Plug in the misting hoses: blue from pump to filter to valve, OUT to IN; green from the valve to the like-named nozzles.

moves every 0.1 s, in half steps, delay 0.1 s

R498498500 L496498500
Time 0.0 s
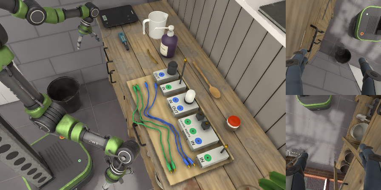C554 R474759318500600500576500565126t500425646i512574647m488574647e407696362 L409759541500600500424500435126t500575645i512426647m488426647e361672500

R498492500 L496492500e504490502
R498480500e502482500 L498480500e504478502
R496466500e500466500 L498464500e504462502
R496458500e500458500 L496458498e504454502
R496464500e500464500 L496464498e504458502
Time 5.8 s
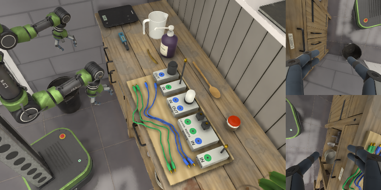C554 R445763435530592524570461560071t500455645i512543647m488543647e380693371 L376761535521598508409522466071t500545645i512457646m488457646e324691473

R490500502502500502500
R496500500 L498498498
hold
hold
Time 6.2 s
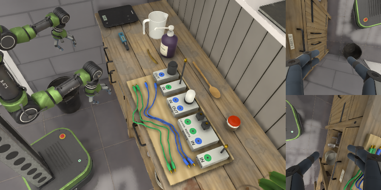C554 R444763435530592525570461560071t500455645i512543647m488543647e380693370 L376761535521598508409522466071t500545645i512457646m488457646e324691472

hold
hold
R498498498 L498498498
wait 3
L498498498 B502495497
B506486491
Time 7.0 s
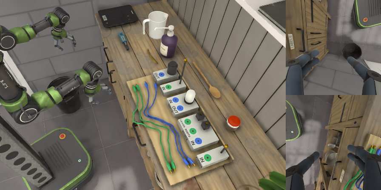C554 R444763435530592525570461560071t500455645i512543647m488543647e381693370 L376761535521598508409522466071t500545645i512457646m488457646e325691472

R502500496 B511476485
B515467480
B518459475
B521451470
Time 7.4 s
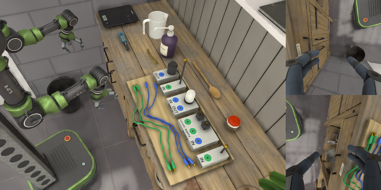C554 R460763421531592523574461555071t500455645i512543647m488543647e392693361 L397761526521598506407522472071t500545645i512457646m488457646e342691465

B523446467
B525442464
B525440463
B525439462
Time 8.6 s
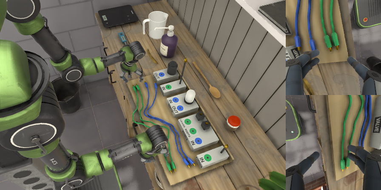C554 R521763345536592514586462532071t500455645i512543647m488543647e438693307 L490760463522598501402522499071t500545645i512457646m488457646e419691421

hold
L494500504
hold
hold
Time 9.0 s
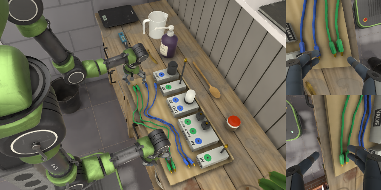C554 R521763344536592513586461532071t500455645i512543647m488543647e439693305 L491761462522598500402522499071t500545645i512457646m488457646e421691420

hold
hold
hold
hold
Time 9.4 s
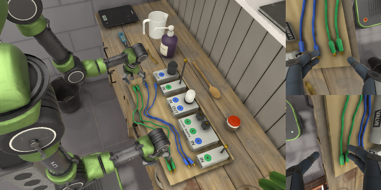C554 R521763344536592513587461532071t500455645i512543647m488543647e439693305 L491761462522598500402522500071t500545645i512457646m488457646e421691420

hold
hold
hold
hold
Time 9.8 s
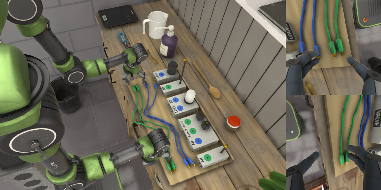C554 R521763344536592513586461532071t500455645i512543647m488543647e439693305 L491761462522598500402522499071t500545645i512457646m488457646e421691420

hold
hold
R502498500 L502498500 B498500500
R508498504 L508498504 B495500500
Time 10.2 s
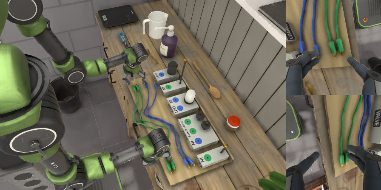C554 R521763344536592513587462532071t500455645i512543647m488543647e439693305 L491761462522598500402522499071t500545645i512457646m488457646e421691420

R514498506 L514498506 B492500500
R520498507 L520498507 B489500500
R524498509 L524498509 B487500500
R530498511 L530498511 B486500500
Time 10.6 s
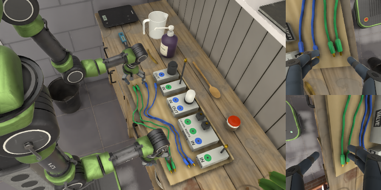C554 R520763344536592513587461532071t500455645i512543647m488543647e437693305 L490761461522598500402522499071t500545645i512457646m488457646e420690420

R532500511 L532498511 B487500500
R534500511 L532500511 B487500500
R532500511 L532500511 B488500500
R526498509 L526498509 B490500500
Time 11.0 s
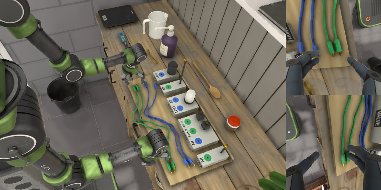C554 R520763344536592513587461532071t500455645i512543647m488543647e437693306 L490761461522598500402522499071t500545645i512457646m488457646e420689421

R518498507 L518498507 B493500500
R512498504 L512498504
hold
hold
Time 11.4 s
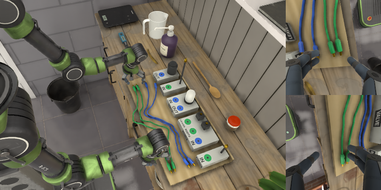C554 R521763344536592513586461532071t500455645i512543647m488543647e438693306 L491761462522598500402522499071t500545645i512457646m488457646e421687421

R500500500
hold
hold
R506486502500500502500 L494500498512498508500
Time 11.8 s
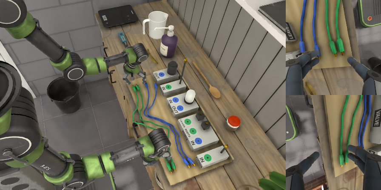C554 R521763344536592513587462532071t500455645i512543647m488543647e438693306 L491761462522598500402522499071t500545645i512457646m488457646e421687422

R520474505498500504500 L494502498523496517500
R538456511498500506500 L496504498533496525500
R552444514498498506500 L498504498535494527500
R565440520502498496500 L500510498525494531500
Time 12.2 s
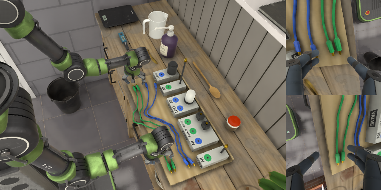C554 R526757345534593513587464533071t500455645i512543647m488543647e444692309 L490762462511598514401511500071t500545645i512457646m488457646e424686420

R571448522504498488500 L500516496515494532500
R569478522 L500516496507496524500
R567510520500498498500 L500512498502498514500
R553530516496500512500 L504506500
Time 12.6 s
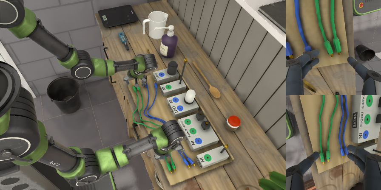C554 R536752349538592514586460533071t500455645i512543647m488543647e449691311 L490764462498598521400498498071t500545645i512457646m488457646e431683421

R540536513491500524500 L512502506
R526532509487500532500 L526500511
R518530505487500534500 L541500517
R510532504491500526500 L536500515
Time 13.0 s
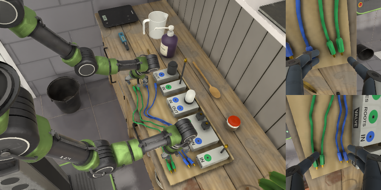C554 R543759351523597509590475535071t500455645i512543647m488543647e467684318 L494765463496598521400496497071t500545645i512457646m488457646e438679423

R504534500494500516500 L526496509500500498500
R500528498 L508484504500502492500
R496518498 L492474500500504484500
R488508496 L468476499499504480500
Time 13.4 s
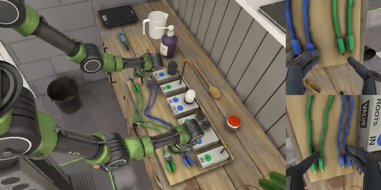C554 R544764351516598506592483535071t500455645i512543647m488543647e473681321 L497763465499598521400500498071t500545645i512457646m488457646e439679424

R484502494 L450486502501504480500
R484500494 L438496504501504482500
R486500494 L434502506502504484500
R488500494 L434502504500502486500
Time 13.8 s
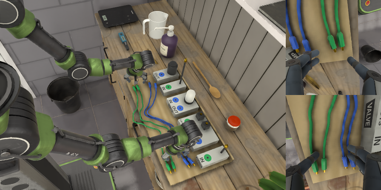C554 R541764350516598507592482535071t500455645i512543647m488543647e472682320 L491762465509597521400509500071t500545645i512457646m488457646e427685421

R490496494 L432504504500502486500
R494480496 L432504504502502486500
R500468496 L434506504502502486500
R508468484 L452514501502502494500
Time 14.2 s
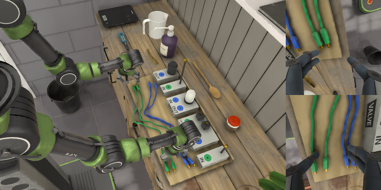C554 R541762350516598507592482535071t500455645i512543647m488543647e470683319 L479763466518596521402518502071t500545645i512457646m488457646e411691416

R513480470 L472524501500500502500
R519490457 L488522498500498508500
R521498455 L498516498500498510500
R515510466 L506508494500498508500
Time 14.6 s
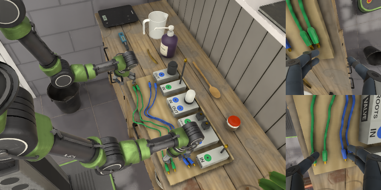C554 R543760345516598507592482535071t500455645i512543647m488543647e470683318 L476766466516596521401516501071t500545645i512457646m488457646e409691415

R505520480 L510502490
R500522490 L514500488
R500516496 L518498487
R504508500 L526498495
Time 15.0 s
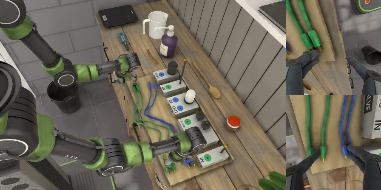C554 R544763342516598507592482535071t500455645i512543647m488543647e472682317 L478767465513597521401514501071t500545645i512457646m488457646e412690416

R510502504 L530498503
R512502506 L526498507
R512502506 L518498505
R510502504 L508486504500502492500
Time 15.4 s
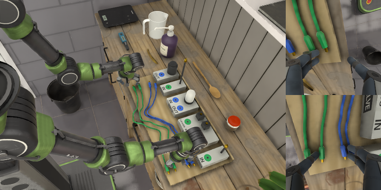C554 R546764343516598506592482535071t500455645i512543647m488543647e474681318 L482767465513597521401514501071t500545645i512457646m488457646e415689417

R508498504 L496474500500504486500
R502484502 L492474498500504486500
R496470498t500500501
R494470498
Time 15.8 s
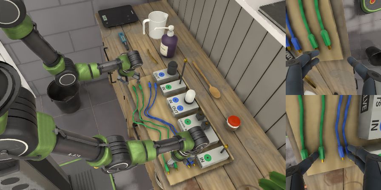C554 R547763343516598506592482535071t500455645i512543647m488543647e476680318 L482764465519596520402519502071t500545645i512457646m488457646e413690416

hold
hold
L498498500
R498498498
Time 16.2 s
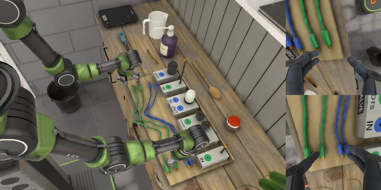C554 R547760343516598506592482535072t500455646i512543647m488543647e474681318 L482763465520596520402520503071t500545645i512457646m488457646e412690416

hold
hold
hold
R494500498t500507490i500492489m500492489 L506498496498496500500t500493490i500508489m500508489
R492502500498502500500t500511485i500488484m500488484 L514498494496492500500t500488484i500512484m500512484
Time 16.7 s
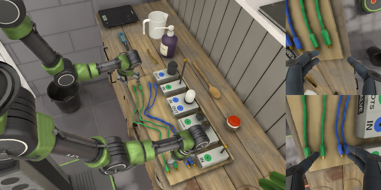C554 R547760343516598506592482535071t500455646i512543646m488543646e474681318 L482763465520596520402520503071t500544645i512457646m488457646e412690416

R490502500t500511485i500489486m500489486 L522498489494488498500t500489486i500511486m500511486
R488504500498504502500t500511490i500491492m500491492 L524498489492486498500t500489491i500510492m500510492
R486504498t500511496i500490498m500490498 L524500487492486498500t500489497i500510497m500510497
R486506498498504502500t500510499i500489499m500489499 L524500487492486500500t500490499i500511499m500511499
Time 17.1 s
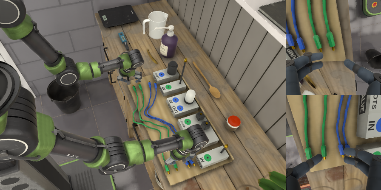C554 R546760343516599505592483534043t500469630i512529631m488529631e473681318 L486763464519596519402521496042t500530630i512471631m488471631e416689418

R486506498t500502499i500498499m500498499 L524500487492486500500t500497499i500502499m500502499
R488506498498504500500t500510496i500493497m500493497 L522502487492486500500t500491495i500507497m500507497
R488506498498504502500t500503500i500499500m500499500 L524502489492486498500t500498500i500501500m500501500
R488506498t500509496i500493498m500493498 L522504489492488498500t500490496i500507498m500507498
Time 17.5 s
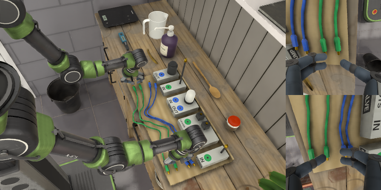C554 R544762343515599504593484533029t500476629i512522630m488522630e473682318 L489763462518597516403520488028t500523628i512478630m488478630e419688419

R486508498498502502500t500500502i500499501m500499501 L524502489492488498500t500500503i500501502m500501502
R486510498498502500500t500505498i500496499m500496499 L524504487492488500500t500496499i500504500m500504500
R486510498498504500500t500510495i500492497m500492497 L524504487492486500500t500491495i500508497m500508497
R486510498498504502500t500501500i500499500m500499500 L524504487492486500500t500502502i500499501m500499501
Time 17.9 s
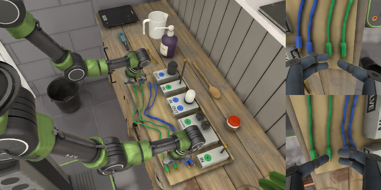C554 R542763343515599503594485531017t500483627i512517629m488517629e472682318 L494764460517598513404520480017t500517628i512483630m488483630e425686421

R486512498498504502500t500495503i500502502m500502502 L522506487492486498500
R488512498498504502500i500505503m500505503 L522506489492488500500
R492512500496502508500 L516508492492490506500
R496510500494502516500 L510506496492494514500t500501500
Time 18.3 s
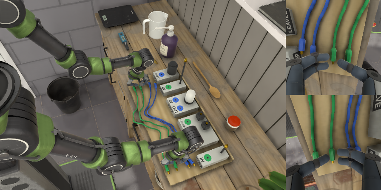C554 R540765342513599501595487529019t500481629i512517630m488517630e472682318 L497766459516598510406519472020t500519630i512482631m488482631e430683423

R500510500493500522500 L504506498493498520500
R502510500493500522500 L504506500493498522500
R500516500495500518500 L502512500495500518500
R498520500 L498516500496500510500
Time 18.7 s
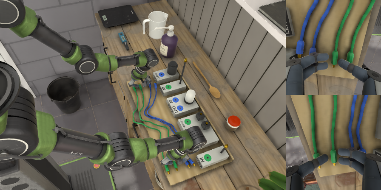C554 R540767343503600497596498529021t500480629i512518631m488518631e482675322 L498767458506600506405508470021t500519629i512481631m488481631e439677427

R496516498 L500514500
L502508500498500502500
L504504494496502506500
L502502486496502510500
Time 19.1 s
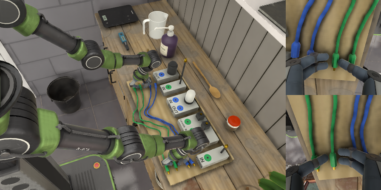C554 R540770343499600497596502529021t500480629i512518631m488518631e486672323 L499769458503600505405504470021t500519629i512481631m488481631e442675429

L500502484496502510500
L498502486
hold
hold
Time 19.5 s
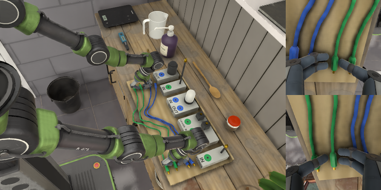C554 R540770343499600497596502529021t500480629i512518631m488518631e487672323 L499770456498600503404499471021t500519629i512481631m488481631e449670430

hold
hold
hold
hold
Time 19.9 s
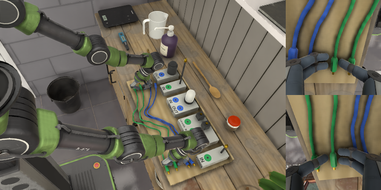C554 R540770343499600497596502529021t500480629i512518631m488518631e486672323 L499770456498600503404499471021t500519629i512481631m488481631e449670430

hold
hold
R496496498 L496496498
R494496498
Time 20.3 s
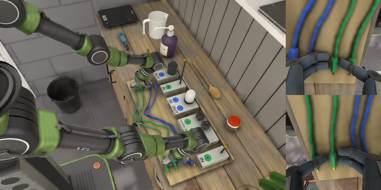C554 R540770343499600497596502529021t500480629i512518631m488518631e486672323 L499770456498600503404499471021t500519629i512481631m488481631e449670430

hold
hold
L496496498
hold
